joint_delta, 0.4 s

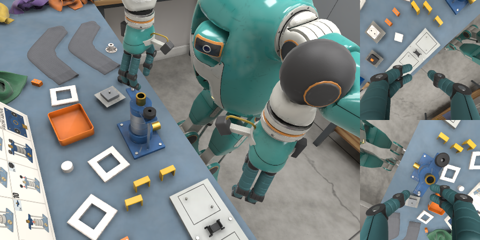R joints 118 30 -74 98 104 -90 58, 378 71 211, -1 0 -100, 81 59 -1, 40, tips 0 -29 146, 12 28 146, -12 28 146. L joints 6 93 36 120 -75 110 -100, 315 424 242, 0 0 -100, -72 -70 0, 30, tips 0 24 145, 12 -24 147, -12 -24 147. Torso joints 448. Base. Camera 560 542 629, -38 -55 -75, -88 45 12

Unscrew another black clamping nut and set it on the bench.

R554388482350517506638501t500500500i500500500m500499500 L500500501500501500500501t500501500i500500500m500500500 B500500500
